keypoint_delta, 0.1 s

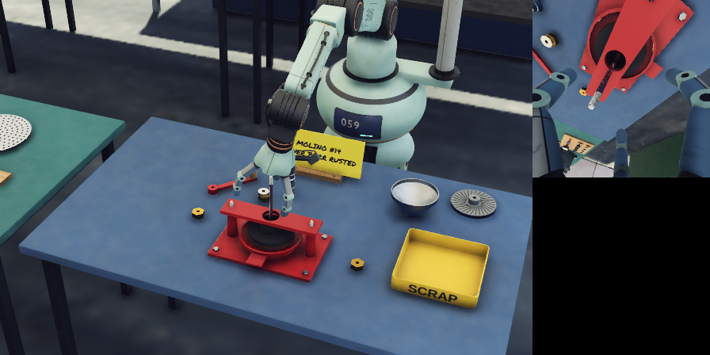R 0 1074 1488, -19 97 14, -37 6 -93, 122, tips 0 -70 147, 60 34 147, -60 35 147. Base. Camera 2047, 0 57 82, 100 0 0

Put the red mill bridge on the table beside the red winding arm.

R500549500501500504499500496t500500500i500500500m500500500 B500500500
